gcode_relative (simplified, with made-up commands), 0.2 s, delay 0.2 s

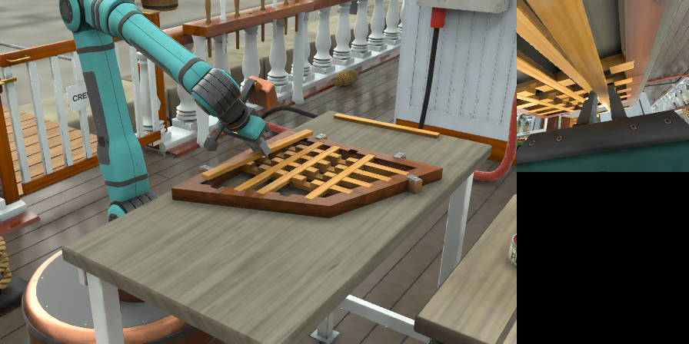R 442 -89 72, 31 55 -77, -88 48 -1, 21. Camera 742 -1417 625, -20 89 -41, 98 22 -1

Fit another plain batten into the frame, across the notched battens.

G91 G1 X0.1 Y-0.3 Z-2.1 A-0.2 B-0.1 C0.4 S9.9
